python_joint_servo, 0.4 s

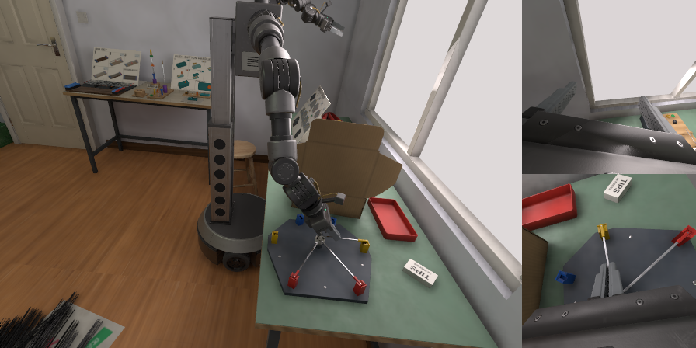R joints 36 79 -121 63 36 9 -72, 334 -747 825, 66 -4 -75, -6 -100 0, 3. L joints -10 113 24 144 -35 -34 -54, 507 349 1338, 93 -17 -34, -25 -95 -21, 110. Torso joints 853. Base. Camera 67 -1347 1395, 3 85 -52, 100 1 7
right.servo_j([0.621, 1.372, -2.106, 1.093, 0.620, 0.154, -1.265])
right.gripper.move(0.003)
left.servo_j([-0.177, 1.975, 0.425, 2.511, -0.615, -0.589, -0.945])
left.gripper.move(0.110)
torso.move(0.853)
base.move(0.000, 0.000, 0.000)

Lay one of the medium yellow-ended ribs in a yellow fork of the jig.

right.servo_j([0.606, 1.359, -2.103, 1.061, 0.636, 0.179, -1.244])
right.gripper.move(0.000)
left.servo_j([-0.178, 1.976, 0.425, 2.511, -0.614, -0.590, -0.945])
